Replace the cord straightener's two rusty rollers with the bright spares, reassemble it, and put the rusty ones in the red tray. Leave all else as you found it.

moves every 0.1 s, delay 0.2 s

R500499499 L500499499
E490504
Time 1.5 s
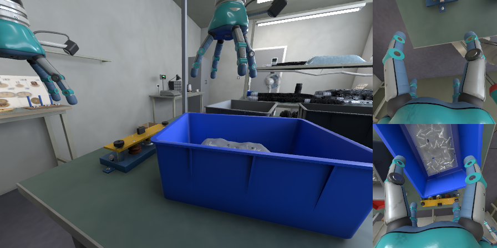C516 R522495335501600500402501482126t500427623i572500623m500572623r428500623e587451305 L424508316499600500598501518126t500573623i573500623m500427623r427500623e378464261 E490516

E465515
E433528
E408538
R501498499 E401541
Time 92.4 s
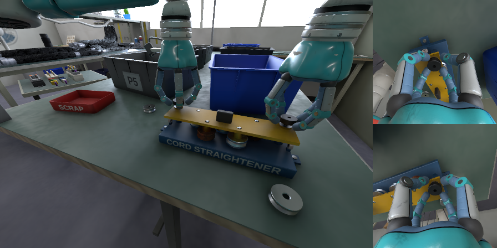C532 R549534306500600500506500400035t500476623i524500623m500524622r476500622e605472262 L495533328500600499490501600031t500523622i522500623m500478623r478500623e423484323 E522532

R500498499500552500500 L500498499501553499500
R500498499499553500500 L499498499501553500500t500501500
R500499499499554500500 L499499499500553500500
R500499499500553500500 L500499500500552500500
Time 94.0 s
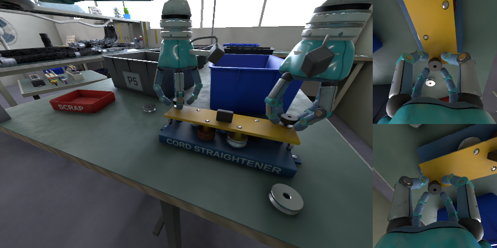C532 R549533306500600500491500600036t500475623i525500623m500525623r475500623e605475262 L495533327499600501513501401037t500525623i525500623m500475623r475500623e423478324 E522532

R500498499500512500500
hold
R500499499
Rt500503500i496500500m500495500r504500500 Lt500496500i496500500m500504500r503500500
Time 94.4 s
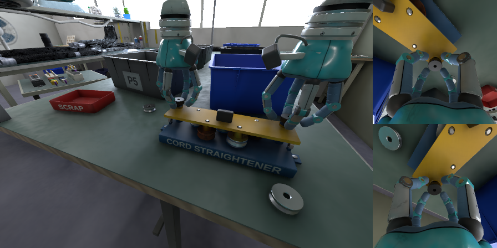C532 R549533306500600500546500589036t500475623i525500623m500525623r475500623e605475262 L495533327501600501457501410037t500525623i525500623m500475623r475500623e422477324 E522532

R499499499500499500500t500504500r505500500 L499499499500499500500m500505500r504500500
R500499500500498500500t500504500i496500500m500494500 L499499499500498500500t500495500i496500500r504500500
R500498500501497500500t500504500i495500500m500494499r505500500 L499499500500497500500t500495500i495500500m500505500r504500500
R500498499501495500500t500504500m500494499r505500500 L500499500501496500500t500495500m500505500r504500500
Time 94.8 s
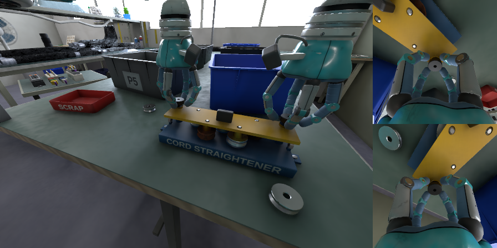C532 R549533306500600499545500589030t500478623i522500623m500521623r478500623e605475262 L495533327500600500458501409030t500522623i522500623m500478623r478500623e422477324 E522532

R500498499500493500500t500499500i495500500m500497500r505500500 L500498499501493500500t500501500i495500500m500505500r504500500
R500499499500488500500t500501499i498500499m500498499r502500499 L500498499500487500500t500501500i501500500m500501500r502500500
R499499499500472500500t500510495i486500493m500485492r514500493 L500499499499472500500t500490495i487500494m500514493r513500494
R499499499500457500500t500519490i474500484m500473483r526500484 L500499499500457500500t500480490i475500485m500525484r525500485
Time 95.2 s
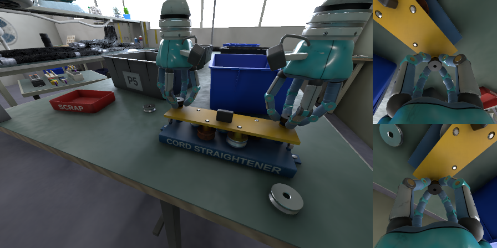C532 R549533306500600500537500593026t500479623i520500624m500519624r481500624e606475262 L495533327500600501466501406026t500520624i519500624m500481624r480500623e422477324 E522532

R499498499500449500500t500523486i467500477m500467476r532500477e500496500 L500499499500449500500t500480490i474500485m500526484r525500485
R500498499501447500500t500522487i469500478m500468477 L500498499500447500500t500483491i477500486m500523486r523500486
R500498499501447500500m500469478r531500478 L500498499500447500500t500483491i477500486m500524486r524500486
R500497499500447499500i469500479 L500498499500448500500t500482490m500524485
